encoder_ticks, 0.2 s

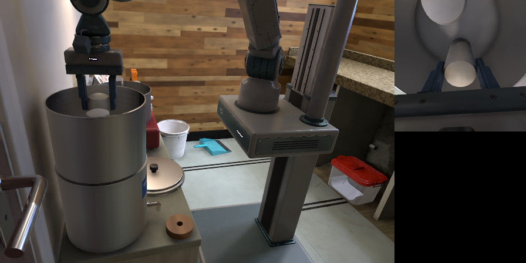R joints -52 41 -43 81 29 69 98, 584 250 1017, 0 0 -100, 100 -4 0, 49. Torso joints 518. Camera 518 876 1252, -24 -87 -44, -97 23 7
1460,2519,1560,2967,2376,2834,3165,49,518

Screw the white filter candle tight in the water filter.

1422,2536,1494,2979,2425,2835,3450,39,518
